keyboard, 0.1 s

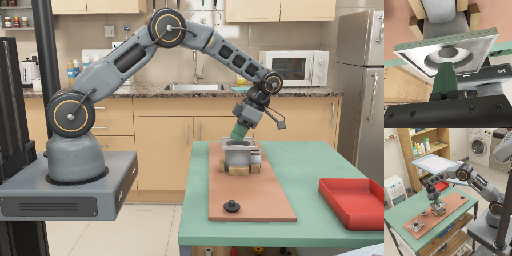R 134 281 997, -46 89 1, -3 0 -100, 0. Base. Camera 399, 0 25 97, 100 1 0

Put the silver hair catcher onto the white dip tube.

> d9 r5 w10 i1 q2 l2 z28
